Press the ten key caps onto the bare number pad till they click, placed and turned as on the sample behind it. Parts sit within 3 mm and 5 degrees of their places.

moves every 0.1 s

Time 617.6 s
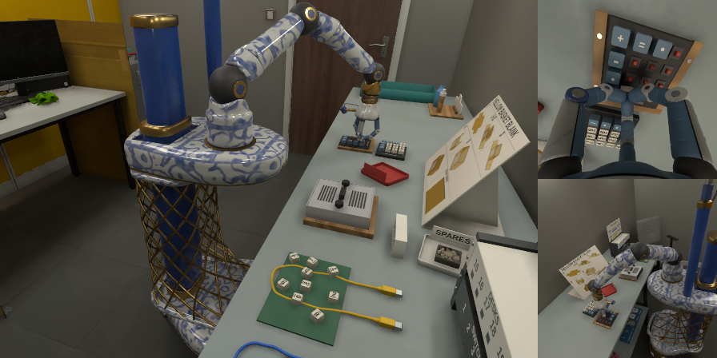C528 R597620558499600500557501582003t500489633i509505633m494503633e530515543

R500500500500507500500t500505500i495498500
R500500500500512500500t500501499i498499499m502499499
R500501499500509500500t500509493i488493490m513493489
R500501499t500517486i479488479m522487478
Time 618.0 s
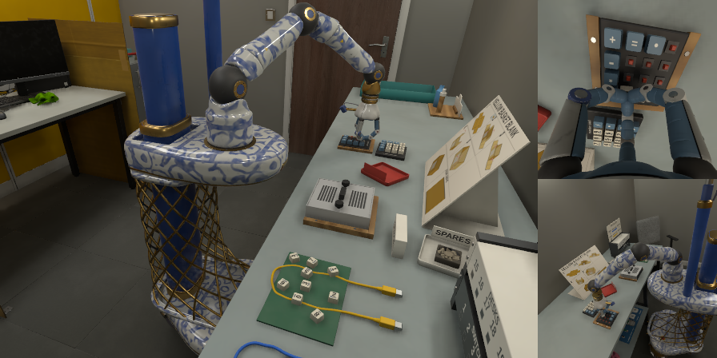C528 R597620558499600500566501575000t500492633i508504633m495503634e529515543

R500499500t500521481i473485470m527485468
R500496500t500520483m526485470
Ri475486472
hold
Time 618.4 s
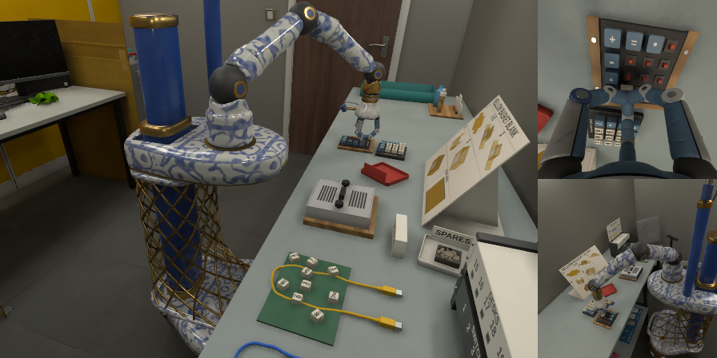C528 R597619557499600500567500574000t500494632i506503632m496503632e529515543

hold
Rt500519483m525485471
Rt500511489i483491482m517490481
Rt500496497i499500494m500500494
Rt500484502i512507500m487508500
Rt500484503i514508502m485510502
